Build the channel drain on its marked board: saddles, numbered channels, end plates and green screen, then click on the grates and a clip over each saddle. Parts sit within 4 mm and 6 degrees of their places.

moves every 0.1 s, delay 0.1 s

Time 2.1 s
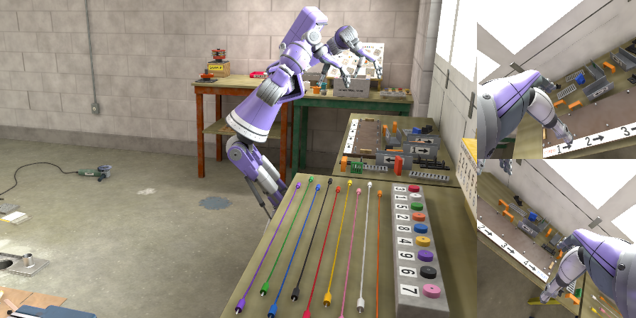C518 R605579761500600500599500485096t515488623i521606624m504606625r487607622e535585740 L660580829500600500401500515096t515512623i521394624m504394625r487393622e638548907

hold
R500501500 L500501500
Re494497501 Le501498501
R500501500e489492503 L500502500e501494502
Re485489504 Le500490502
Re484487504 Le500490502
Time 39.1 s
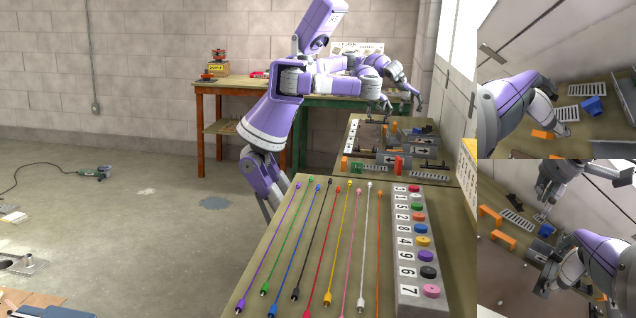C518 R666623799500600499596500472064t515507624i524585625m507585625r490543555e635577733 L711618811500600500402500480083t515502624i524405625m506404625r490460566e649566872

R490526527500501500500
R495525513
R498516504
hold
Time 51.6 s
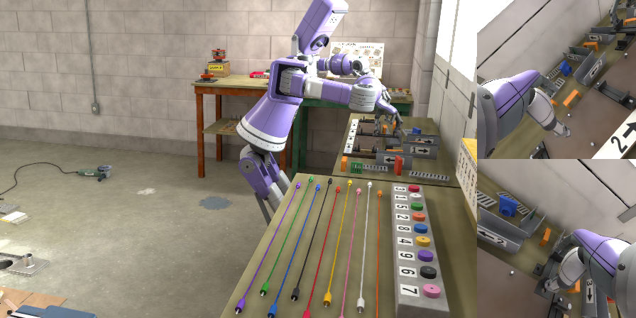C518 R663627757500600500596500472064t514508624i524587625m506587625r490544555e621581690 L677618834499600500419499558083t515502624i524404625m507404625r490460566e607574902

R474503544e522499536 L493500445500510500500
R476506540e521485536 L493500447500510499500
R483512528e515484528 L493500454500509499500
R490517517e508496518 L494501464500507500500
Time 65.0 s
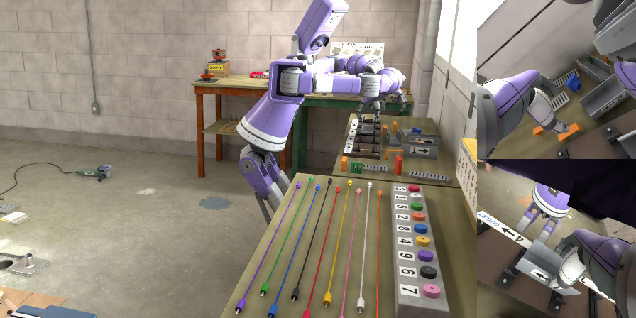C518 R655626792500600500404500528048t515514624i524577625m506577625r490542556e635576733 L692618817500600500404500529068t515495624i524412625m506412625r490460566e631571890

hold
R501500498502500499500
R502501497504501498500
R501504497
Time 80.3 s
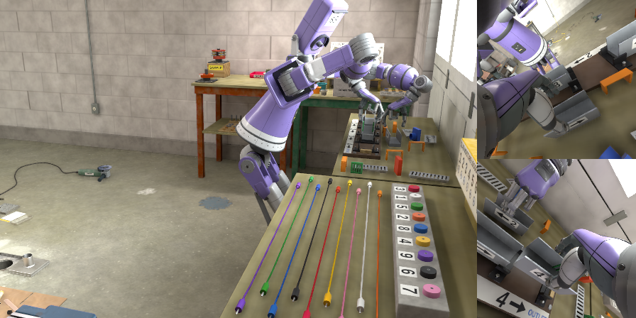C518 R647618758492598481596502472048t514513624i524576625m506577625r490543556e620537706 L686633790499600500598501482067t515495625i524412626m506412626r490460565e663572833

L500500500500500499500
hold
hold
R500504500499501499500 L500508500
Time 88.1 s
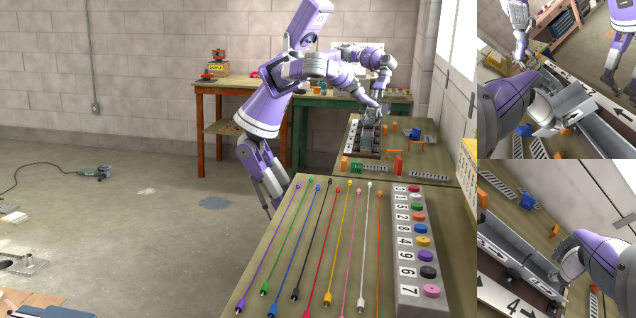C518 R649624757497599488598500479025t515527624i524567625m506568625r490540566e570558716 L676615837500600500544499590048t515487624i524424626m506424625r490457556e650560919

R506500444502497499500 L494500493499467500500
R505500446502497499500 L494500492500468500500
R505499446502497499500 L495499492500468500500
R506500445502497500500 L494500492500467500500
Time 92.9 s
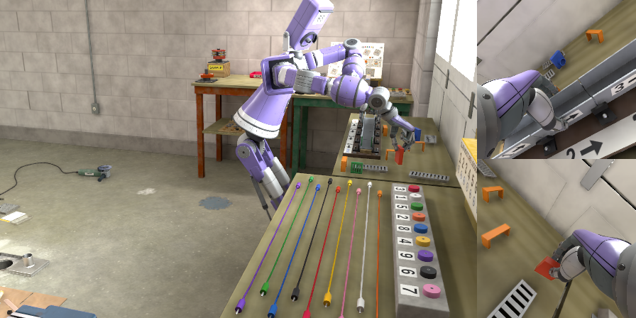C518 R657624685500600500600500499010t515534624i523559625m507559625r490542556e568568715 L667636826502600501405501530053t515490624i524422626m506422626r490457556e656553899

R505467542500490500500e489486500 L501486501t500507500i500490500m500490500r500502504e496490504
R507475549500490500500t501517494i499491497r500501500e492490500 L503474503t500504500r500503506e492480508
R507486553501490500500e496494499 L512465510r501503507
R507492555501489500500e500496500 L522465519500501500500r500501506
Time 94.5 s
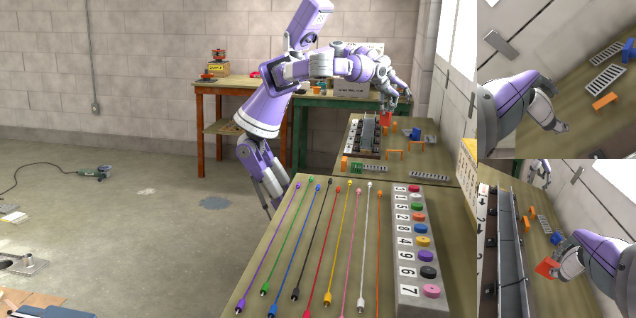C518 R669612775500600499583501556010t515534624i524559625m507559625r490543556e586554723 L720619871500600500406500535067t515494624i524412626m506412626r490460566e643558930

R508500555501490500500e532493520 L542500535500502499500
R508500557501490500500 L542500535
R507501556500490500500 L535501531500501500500
R507498555500490499500 L527498523
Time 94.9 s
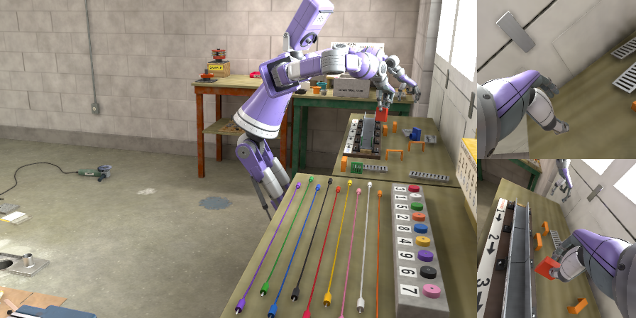C518 R672612798500600499574501567010t515534624i524559625m507559625r490543556e600552732 L737619885500600499407500537067t515494624i524412626m506412626r490460566e647562925

R507500556500489499500e533496532 L515500513
R508500555501490500500e531498533
R507500555500490500500e529500534
R507500556500489500500e529503538
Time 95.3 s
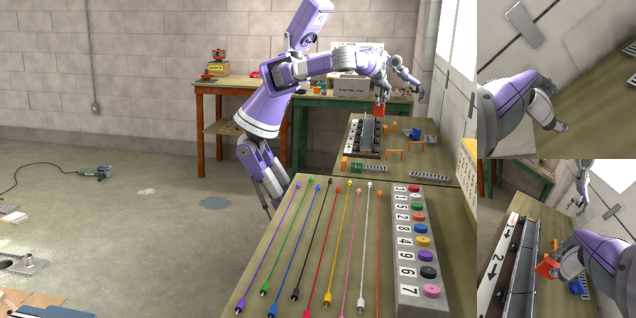C518 R675612821500600499563501578010t515534624i524559625m507559625r490543556e614551747 L741618888500600500407500537067t515494624i524412626m506412626r490460566e649564923

R507500555500489499500e525504538
R507501555501490499500e524507540
R507499557501490499500e522507544
R507500555500490500500e520511546
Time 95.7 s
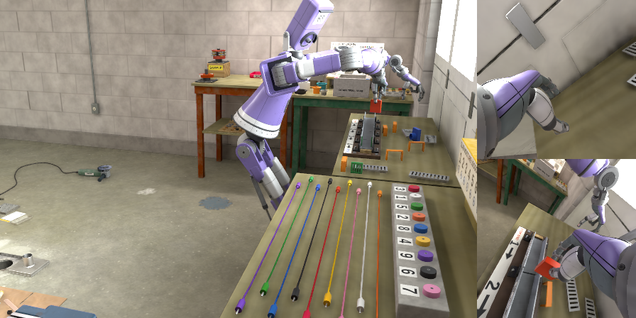C518 R678613845501600499550500587010t515534624i524559625m507559625r490543556e624554764 L741619888500600500407500537067t515494624i524412626m506412626r490460566e649564923

R508498557500490499500t502517494
R507502555500490499500e515522549
R507499554501490499500e512528551
R507501551501490500500e506525552
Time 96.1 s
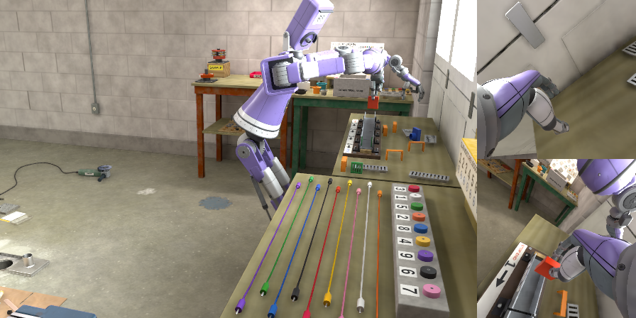C518 R681612868501600499536500593010t515534624i524559625m507559625r490543556e631562785 L741618888500600500407500537067t515494624i524412626m506412626r490460566e649563923

R506506539500493500500e502517545
R503510527500495499500e500512532
R502507513 L500499500
R501503504
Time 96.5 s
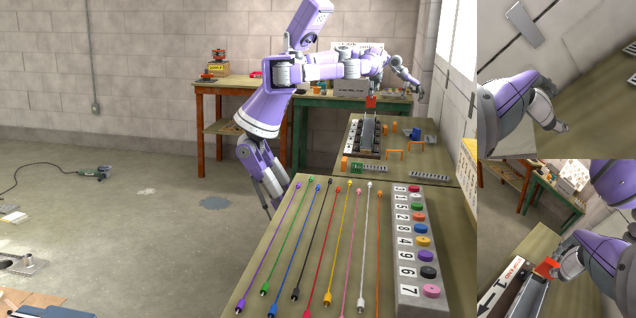C518 R683615881501600500528500596010t515534624i524559625m507559625r490543556e631568800 L741618889500600500407500537067t515494624i524412626m506412626r490460566e649563923

hold
hold
R500500500
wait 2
L501500501
hold
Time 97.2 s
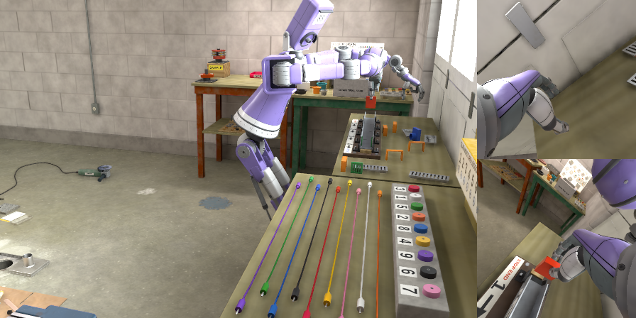C518 R683615881502600500529500596010t515534624i524559625m507559625r490543556e631568800 L741618888500600500407500537067t515494624i524412626m506412626r490460566e649564922

hold
hold
R501501498500499501500
R502503497500498502500
R502505498
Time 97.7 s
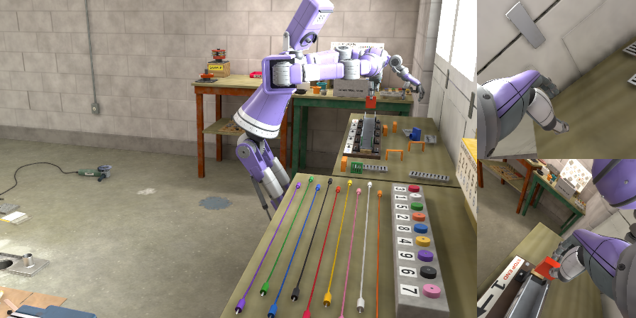C518 R683615880501600500528500596010t515534624i524559625m507559625r490543556e631569800 L741618889500600500407500537067t515494624i524412626m506412626r490460566e649564922

R501508499
R500515500
R500521500
R500524500
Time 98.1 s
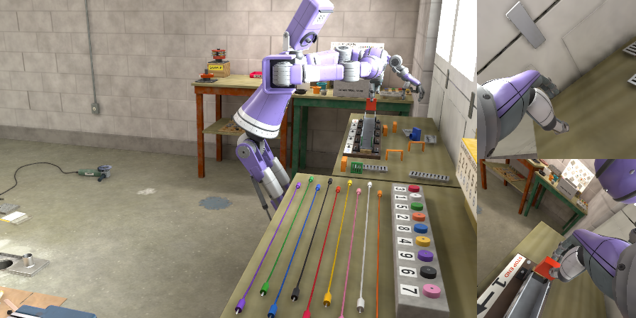C518 R683620880500600500527500596010t515534624i524559625m507559625r490543556e631573800 L741618889500600500407500537067t515494624i524412626m506412626r490460566e649564922

R500523500
R500521500
R500517500
R500511500
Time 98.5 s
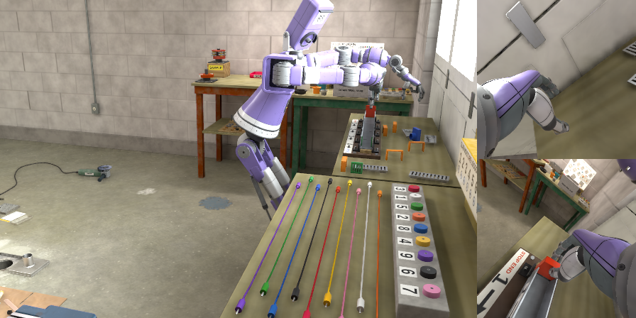C518 R683629880500600500527500596010t515534624i524559625m507559625r490543556e631578801 L741619889500600500407500537067t515494624i524412626m506412626r490460566e649564922

R500505500
R501501502
R501500503
R501501502
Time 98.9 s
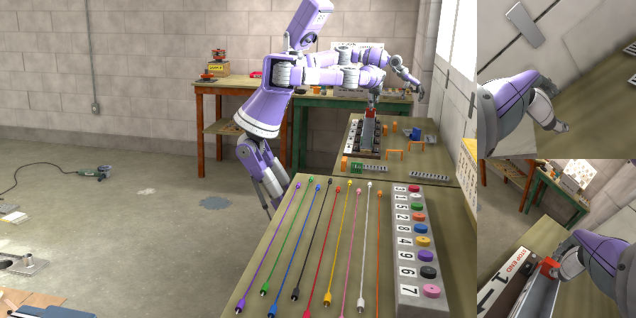C518 R684631880500600500527500596010t515534624i524559625m507559625r490543556e631579802 L741618889500600500407500537067t515494624i524412626m506412626r490460566e649564922

R500503500
R500504500
R500504499e500499498
Re500498498
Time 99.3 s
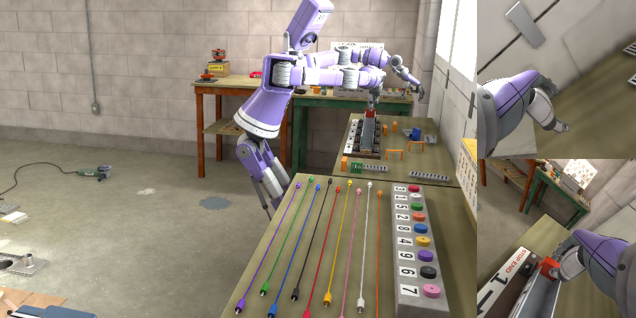C518 R684633880500600500527500596010t516534624i524559625m507559625r490543556e631579802 L741619889500600500407500537067t515494624i524412626m506412626r490460566e649564922

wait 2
L500500500
Rt502513496i499493498m499493497
R500500500t501504499i500498499m500498499
Rt500499500i500501500m500501500
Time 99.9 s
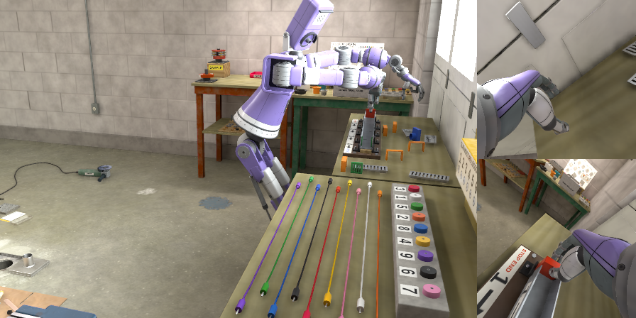C518 R684633880500600500527500596011t516533624i524559625m506559625r490543556e631579802 L741618889500600500407500537067t515494624i524412626m506412626r490460566e649564923

R500500500t500499500
Rt500499500i500502500m500502500
Rt500498500i500503500m500503500
R500497500
R501487498500502500500t500494500i500507500m500507500r500499503
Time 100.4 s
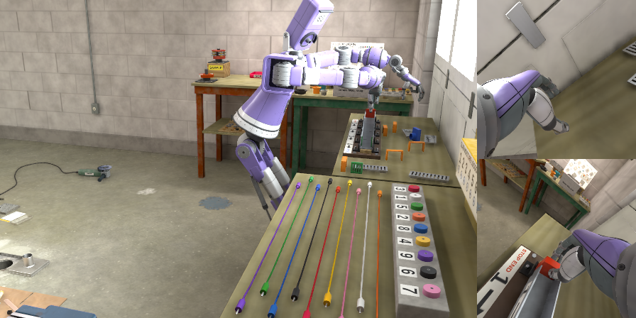C518 R684633880500600500527500596017t516531624i524562625m507562625r490543556e631578802 L741618889500600500407500537067t515494624i524412626m506412626r490460566e649564923

R502475494500504500500r500498506
R507468482501509500500r500497507
R512468469501515500500t499498500i499502500r500498506e502475469
R517478457500518500500r500499504e500478464
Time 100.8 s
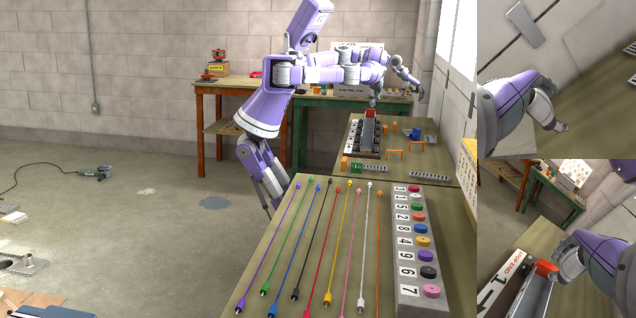C518 R686622875500600500536500593028t516526624i524568625m507568625r490540562e632571793 L741618889500600500407500537067t515494624i524412626m506412626r490460566e649564923

R519488451500519500500m500501500e498491461
R520497448500519501500
R521499447500519500500r500500501
R521499447500518500500
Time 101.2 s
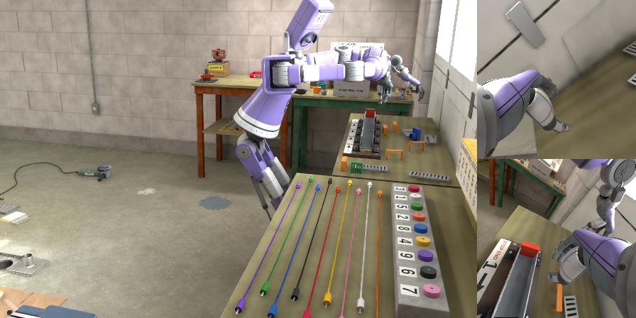C518 R694618855500600500560500580029t515525624i523569625m507569625r490540565e630568778 L741619889500600500407500537067t515494624i524412626m506412626r490460566e649564922

R521500447500519500500
R521500449499519500500e493493477
R521500449499519500500e493492480
R520500449500518500500e494495482
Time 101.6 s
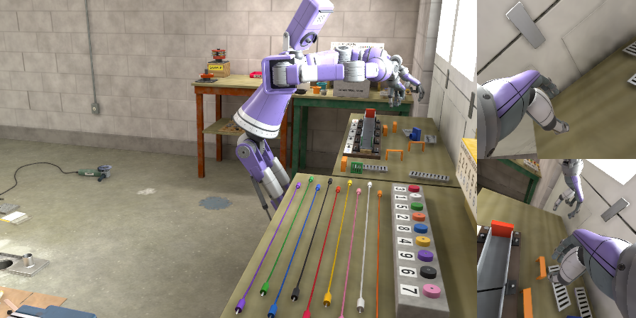C518 R702617833500600500579500561029t515525624i523569625m507569625r490540566e627565768 L741619889500600500407500537067t515494624i524412626m506412626r490460566e649564923

R520500447500518500500e495498484
R520501448500518500500e495498487
R521503449500519500500
R520511452499519500500
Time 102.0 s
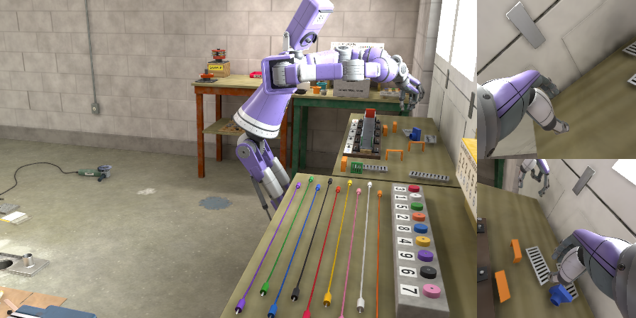C518 R711618811500600501593500538029t515525624i523569625m507569625r490540566e625565762 L741618889500600500407500537067t515494624i524412626m506412626r490460566e649564922

R517521458499517500500
R511527471500513500500
R506528484500509500500
R502518495
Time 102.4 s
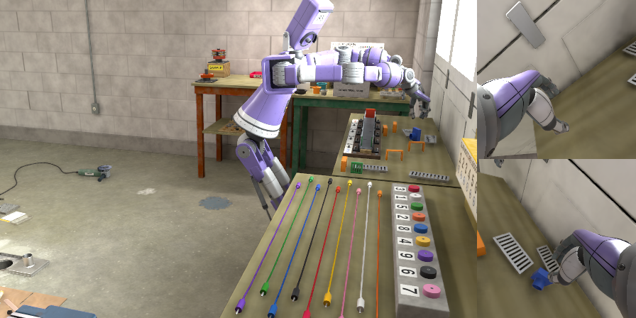C518 R717626796500600501599500517029t515525624i523569625m507569625r490540566e625570761 L741619889500600500407500537067t515494624i524412626m506412626r490460566e649564922

R501507499
hold
hold
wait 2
R500499501
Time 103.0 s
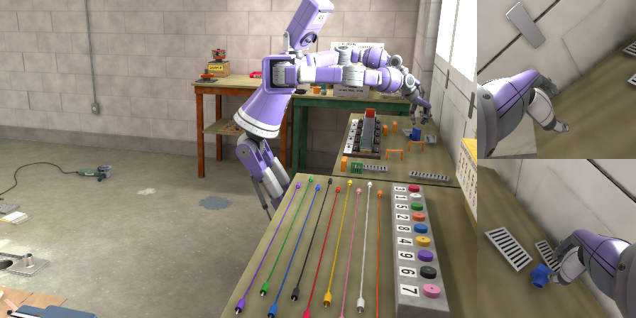C518 R717630795500600500599500514029t515525624i523569625m507569625r490540566e625571761 L741618889500600500407500537067t515494624i524412626m506412626r490460566e649564922

hold
R500500501
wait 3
R499508500500501500500
R498516499
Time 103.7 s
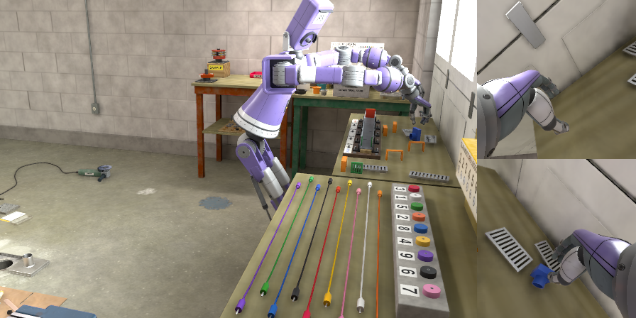C518 R717630796500600500599500514029t515525624i523569625m507569625r490540566e625571761 L741618889500600500407500537067t515494624i524412626m506412626r490460566e649564922

R498520499
R499518499t500502500i500498500m500498500e501505501
R500512500t500505500i500496500m500495500e501502502
R500507500
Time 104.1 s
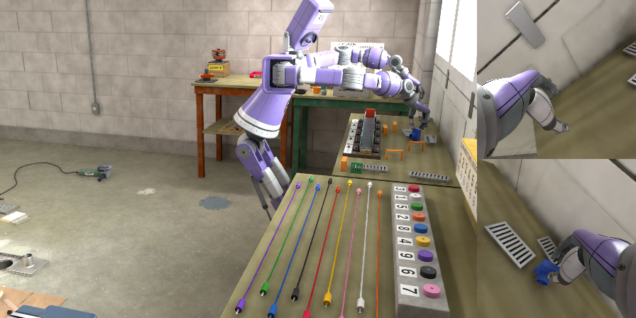C518 R717637795500600500599500514028t515526624i523568625m507568625r490540566e626574762 L741619889500600500407500537067t515494624i524412626m506412626r490460566e649564922

Rt500504500i500496500m500495500
Rt500504500i500496500m500495500
Ri500496500m500495500
Rt500504500i500496500m500495500
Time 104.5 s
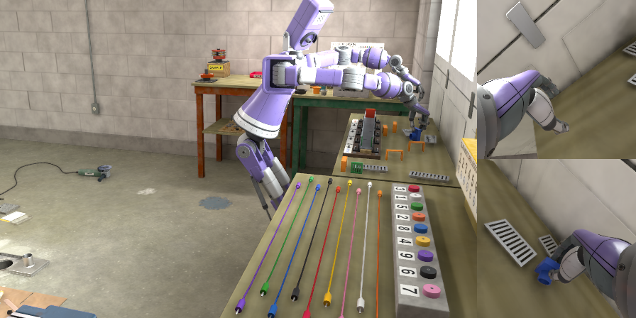C518 R717638795500600500599500514016t515531624i523563625m507562625r490540566e626575762 L741618889500600500407500537067t515494624i524412626m506412626r490460566e649564923

Rt500504500i500495500m500495500
R500499500t500499500i500495500m499500500
R500492500t500504499i500499499m499498499
R499484499t501512496i499497498m499495497r500501498
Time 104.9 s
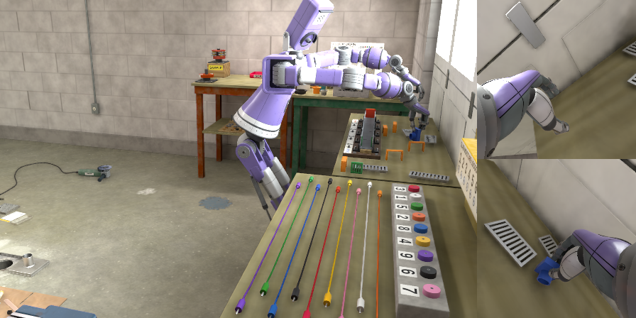C518 R717638795500600500599500514014t515531625i524559626m506559626r490540566e626574762 L741619889500600500407500537067t515494624i524412626m506412626r490460566e649564922

R497473498500497499500t502519494i499495498m500492497r500500497
R492466495500494500500t502519493i499492497m500491496
R484460487500489500500t502517494r500500497
R475461481500485500500i498491497r500500497
